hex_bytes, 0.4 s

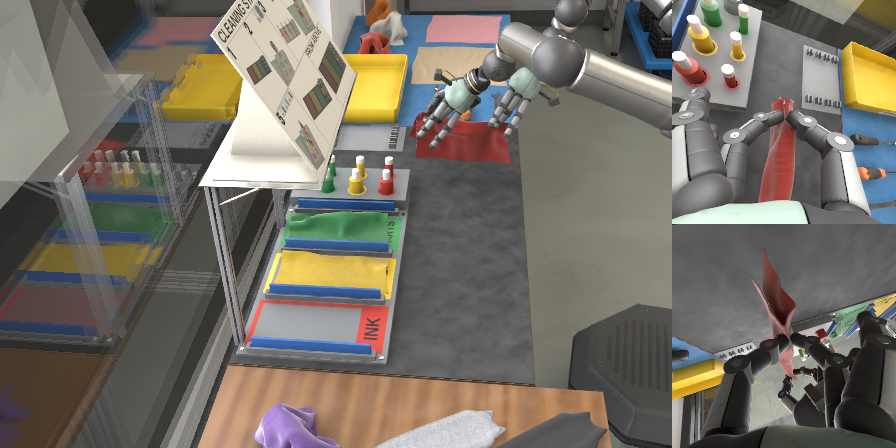R 349 945 1735, -57 81 -14, -14 -27 -95, 0, tips 0 -3 143, 23 85 142, 0 14 147, -23 88 141. L 173 928 1752, -69 67 27, 13 -26 96, 1, tips 0 12 144, 23 -86 141, 0 -7 145, -23 -87 141. Base. Camera 1097, -4 58 81, 100 7 0

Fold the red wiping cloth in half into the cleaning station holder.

800800800800800800FFF800800800800800800800800800800800800800800800800800800FFF8008008008008008008008008008008008006F8DE37FA
